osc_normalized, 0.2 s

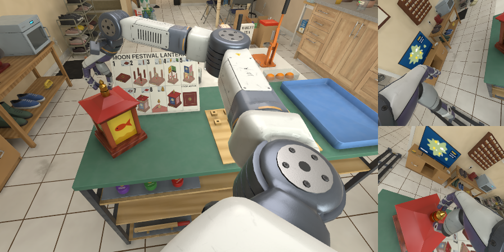R 679 -348 272, -1 -1 -100, 90 44 -1, 35, tips 15 22 124, 23 72 125, 6 72 125, -10 40 66, -21 39 59. L 594 52 274, 0 0 -100, -100 0 0, 96, tips 15 12 123, 21 -106 124, 4 -106 125, -13 -107 122, -28 -104 102. Base. Head -54 44. Camera 98 -67 621, 42 -58 -69, -81 -58 0

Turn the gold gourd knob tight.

[-0.001, 0.001, 0.002, -0.005, -0.004, 0.521, 0.26, 0.000, 0.000, 0.000, 0.000, 0.000, 0.000, 0.000, 0.000, 0.000, 0.000, 0.000, 0.000, 0.000, 0.000, 0.000, 0.000, 0.000, 0.000, 0.000, 0.000, 0.000, -1.00, 0.000, 0.000, 0.000, 0.000, 0.000, 0.000, 0.000, 0.000, 0.000, 0.000, 0.000, 0.000, 0.000, 0.000, 0.000, 0.000, 0.000, 0.000, 0.000, 0.000]
